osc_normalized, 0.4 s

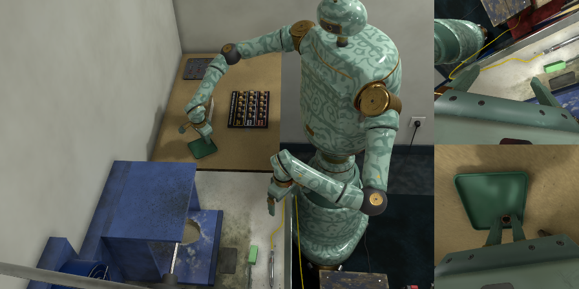R 518 -268 18, -15 -4 -99, 26 -97 1, 20. L 415 263 139, 0 0 -100, 93 37 0, 110. Base. Camera 851 1018 1358, -20 -67 -72, -92 38 -10

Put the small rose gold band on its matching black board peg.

[-0.128, -0.020, 0.246, 0.000, 0.000, 0.000, 1.00, 0.000, 0.000, 0.000, 0.000, 0.000, 0.000, -1.00, 0.000, 0.000, 0.000]
